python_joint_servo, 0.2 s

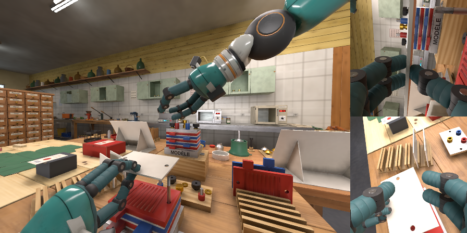R joints 138 58 -127 116 -59 -3 -76, 502 20 301, 41 74 -53, 78 -58 -22, 30, tips 0 -24 145, 12 23 146, -12 23 146. L joints 0 18 -24 129 -30 -17 40, 448 102 165, 92 -36 13, 12 -5 -99, 0, tips 0 7 145, 12 -8 146, -12 -8 146. Torso joints 471. Base. Head 1 1. Camera 198 1 293, 100 1 -3, 1 -100 0
right.servo_j([2.408, 1.007, -2.217, 2.020, -1.022, -0.061, -1.332])
right.gripper.move(0.030)
right.move_thumb(0.000, -0.024, 0.145)
right.move_index(0.012, 0.023, 0.146)
right.move_middle(-0.012, 0.023, 0.146)
left.servo_j([0.004, 0.322, -0.419, 2.243, -0.515, -0.288, 0.691])
left.gripper.move(0.000)
left.move_thumb(0.000, 0.007, 0.145)
left.move_index(0.012, -0.008, 0.146)
left.move_middle(-0.012, -0.008, 0.146)
torso.move(0.471)
base.move(0.000, 0.000, 0.000)
head.move(0.014, 0.025)

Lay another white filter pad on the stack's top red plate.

left.servo_j([0.007, 0.326, -0.422, 2.241, -0.515, -0.295, 0.688])
left.move_thumb(0.000, -0.013, 0.133)
left.move_index(0.012, 0.009, 0.138)
left.move_middle(-0.012, 0.009, 0.138)
